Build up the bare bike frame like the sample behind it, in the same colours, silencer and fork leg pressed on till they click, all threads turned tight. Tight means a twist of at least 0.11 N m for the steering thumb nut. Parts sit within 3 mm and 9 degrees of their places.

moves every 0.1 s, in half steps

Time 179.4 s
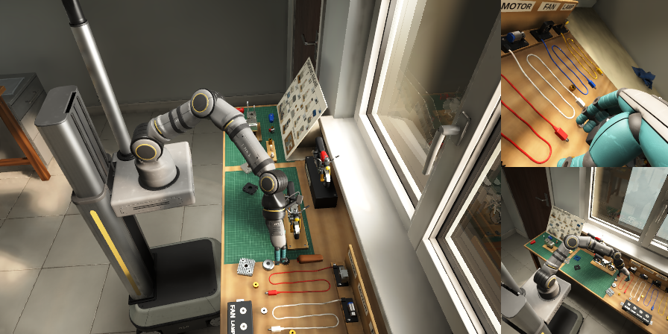C544 R509721387496600502502502400042t513510605i520565605m505564605e462645469

R454550370499510498500t500504500i500498500m500498500
R454550380498512495500t500502500i501500500m500501500
R459552396497512493500t500504500i500499500m500499500
R467554425497510493500t500501500i500501500m500501500
R477554453t500501500
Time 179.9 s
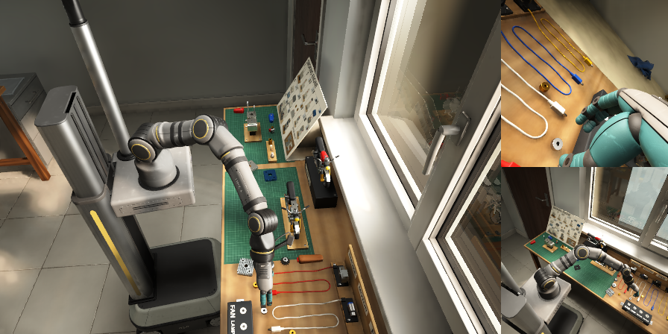C544 R501731364498600501495501400038t513514605i520564605m505564605e463655451

R488538477
hold
hold
hold
hold
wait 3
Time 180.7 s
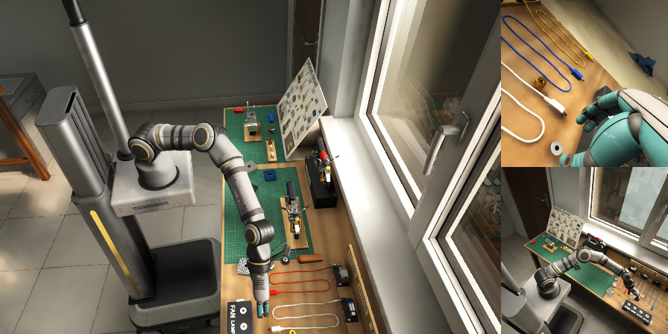C544 R499737360500600501493501400038t513514605i520565605m505565605e463658448

R501498502
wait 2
R500508500t500505500i500495500m500495500
R501520502
R501530502t500505500i500495500m500495500
R502536504i500499500m500499500
R501536502t500507498i500497499m500497499
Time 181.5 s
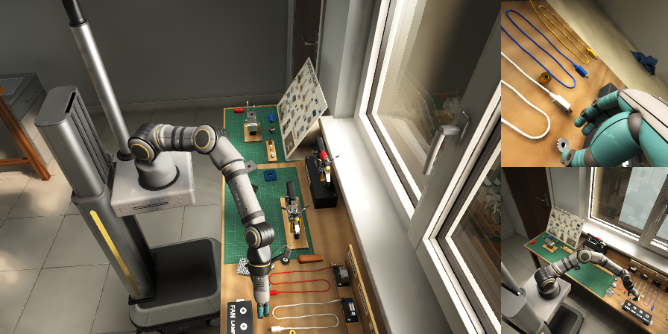C544 R499741360500600501493501400028t513519605i520560605m505560605e464660448

R501534502t500501500i500499500m500499500
R500528500t500504499i500497500m500497500
R500522500t500499500i500501500m500500501
Rt500498500i500500501
Ri500501500m500501500
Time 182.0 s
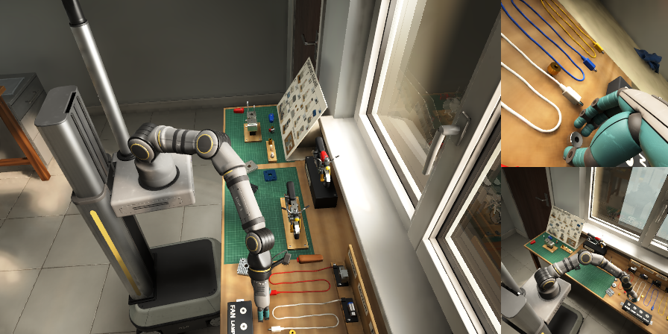C544 R499747360500600501493501400024t513522604i520559605m505558606e464664447

hold
hold
Rt500504501i500495500m500495500
Ri500496500
Rt500504500i500495500m500495500
Rt500505500i500495500m500495500
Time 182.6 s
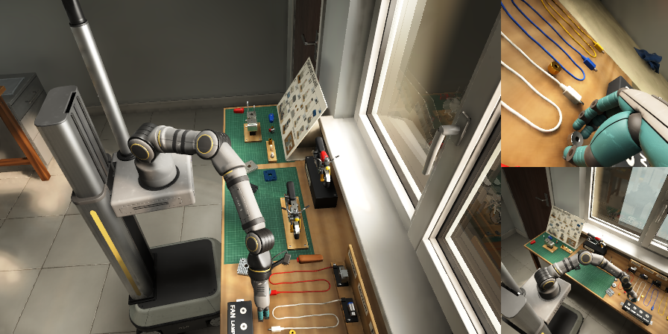C544 R499747360500600501493501400019t513523605i520555605m505554605e464664447

Rt500506500i500495500m500495500
Ri500495500m500495500
Rt500500499m500499500
Rt500505498i500498499m500498498
Rt501510497i499497499m500496498
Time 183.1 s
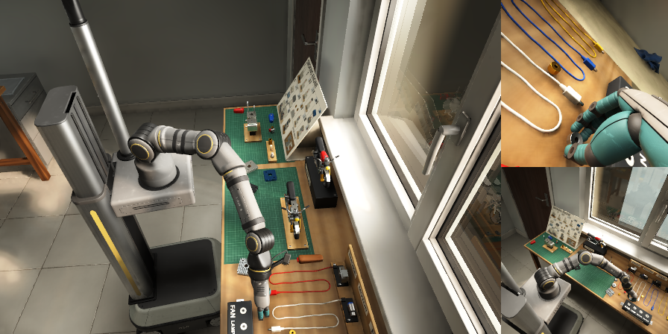C544 R499747360500600501493501400013t513525605i520550606m505551606e464664447

Rt501512497
Ri499496498
Ri499495498m499495498
Ri499494498
hold
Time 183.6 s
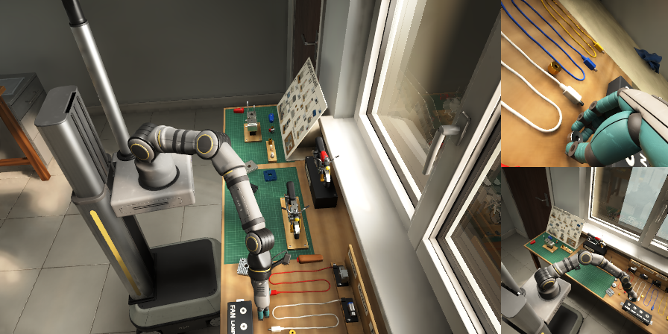C544 R499747360500600501493501400011t513527604i520551605m505550605e464664447

hold
R500486500
R501472502
R503460507504494505500
R505460515509484511500
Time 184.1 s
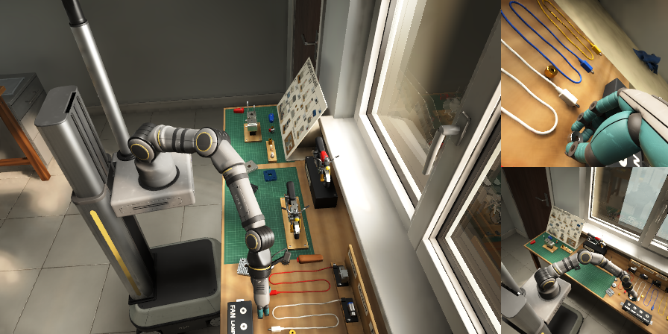C544 R499744360499600501494501400011t513527604i520551605m505550605e464661448

R511462530519470518500
R516466546526458524500
R522468560533446529500
R525472572535436530500
R528472579538430527500
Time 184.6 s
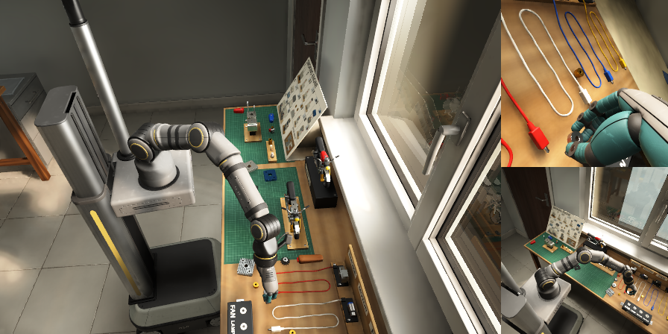C544 R502737371479596516523521405011t513527604i520551605m505550605e460654446

R531470585539428524500
R532466587537426519500
R531466585538424516500
R530466583535422511500
R530464579536422506500
